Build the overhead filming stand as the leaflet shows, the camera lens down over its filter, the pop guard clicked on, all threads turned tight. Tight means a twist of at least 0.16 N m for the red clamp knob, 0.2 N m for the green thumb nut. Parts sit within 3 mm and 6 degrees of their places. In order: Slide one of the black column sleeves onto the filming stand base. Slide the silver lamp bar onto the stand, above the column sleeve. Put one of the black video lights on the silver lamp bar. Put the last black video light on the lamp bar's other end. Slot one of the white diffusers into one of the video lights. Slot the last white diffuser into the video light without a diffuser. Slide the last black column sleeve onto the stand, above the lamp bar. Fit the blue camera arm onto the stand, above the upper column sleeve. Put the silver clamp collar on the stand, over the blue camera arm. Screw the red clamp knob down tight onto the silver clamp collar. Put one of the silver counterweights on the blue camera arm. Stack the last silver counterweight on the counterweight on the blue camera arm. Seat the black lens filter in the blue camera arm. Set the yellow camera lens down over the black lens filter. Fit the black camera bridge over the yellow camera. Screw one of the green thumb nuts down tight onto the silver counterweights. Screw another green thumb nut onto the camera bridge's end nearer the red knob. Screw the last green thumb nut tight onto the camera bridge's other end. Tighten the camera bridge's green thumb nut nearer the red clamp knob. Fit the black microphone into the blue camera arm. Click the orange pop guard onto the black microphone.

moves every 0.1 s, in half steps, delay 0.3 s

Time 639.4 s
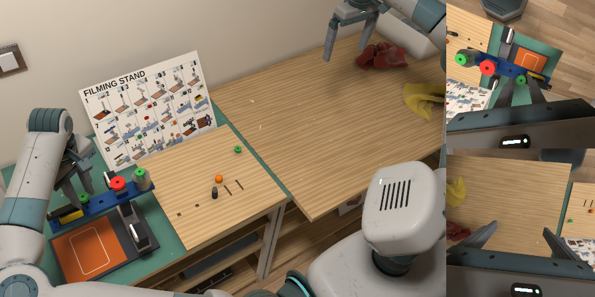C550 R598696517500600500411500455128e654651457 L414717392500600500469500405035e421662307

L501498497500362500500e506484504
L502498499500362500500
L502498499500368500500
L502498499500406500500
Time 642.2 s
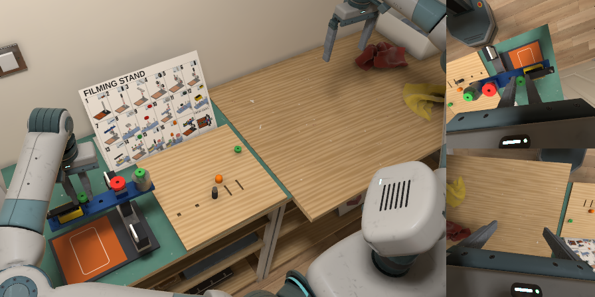C550 R598696517500600500411500455128e654651457 L414717392500600500401500485024e421665308

L504498500499630498500
L506498500501630497500e499506507
L506498500501630497500
L506498500502632499500
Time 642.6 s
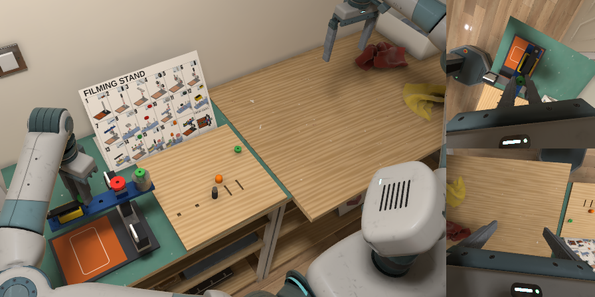C550 R597695517500600500411500455128e654651457 L414717392500600499420500560024e420666309

L506498500500632500500e498508505
L506498500499632498500
L506498500499632498500
L506498500499630498500e499506507
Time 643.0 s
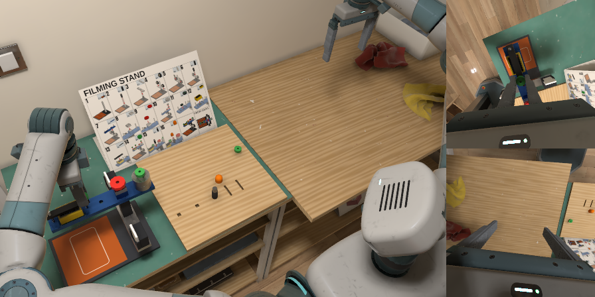C550 R598695517500600500410500455128e654651457 L414717392499600500485500599024e420668309

L504498500500630500500
L504498500500630500500
L504498498500624500500e498506505
L504498498499588498500
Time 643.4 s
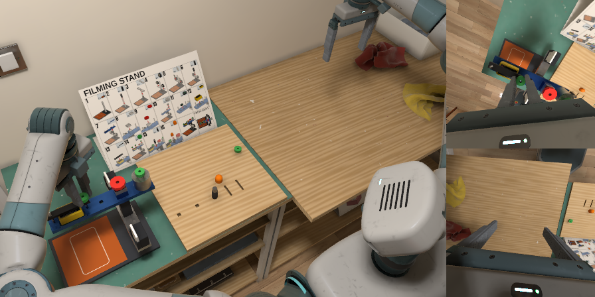C550 R598696517500600500411500455128e654651457 L414717392499600500560501580024e419669309

L504498498500546500500
hold
L502498499500504500500
hold
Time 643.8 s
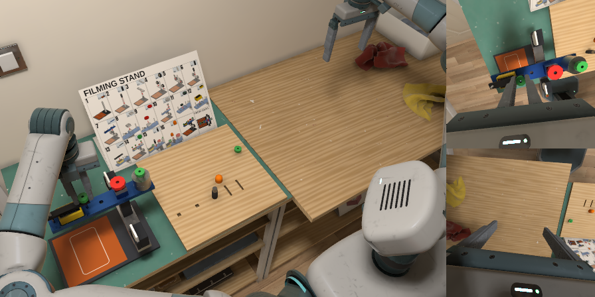C550 R598696517500600500410500455128e654651457 L414717392499600500594501535024e419670309

hold
L504496498500492500511
L504496498500478500500
L504496498500440500500
L501498497500402500500e502492506
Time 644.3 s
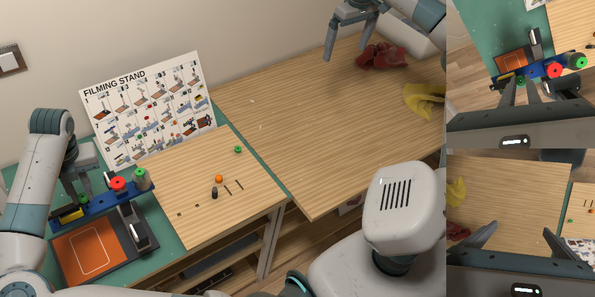C550 R598696517500600500410500455128e654651457 L414717392499600500594500534024e419670309

L501498497500374500500
L501498497500364500500
L502498499500362500500e503488507
L502498499500362500500
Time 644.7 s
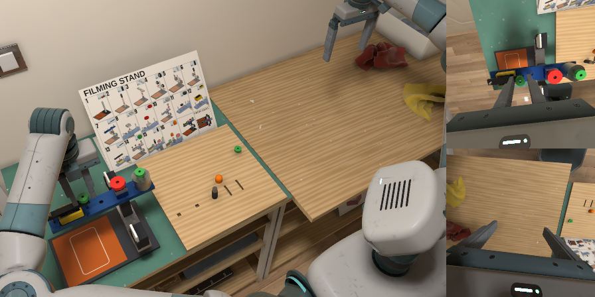C550 R598696517500600500410500455128e654651457 L414717392500600500574500567035e419669309

L502498499498362501500
L503498497498362501500e503488507
L503498497500360500500
L501498497500360500500
